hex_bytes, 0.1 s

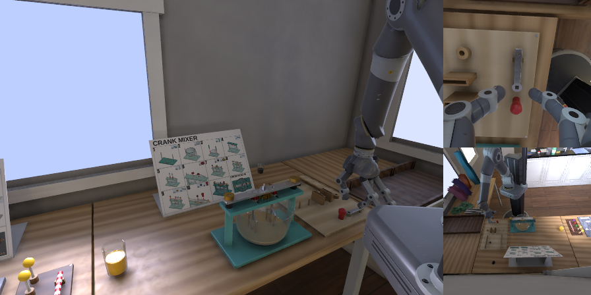R 495 464 775, 0 100 0, 45 0 -89, 38, tips 0 -32 175, 30 124 157, 0 30 178, -30 125 157. Base. Camera 1342, 0 32 95, 100 -1 0

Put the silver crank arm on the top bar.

8077FF813800800800BFD800800800800800800800800800800800800800800800
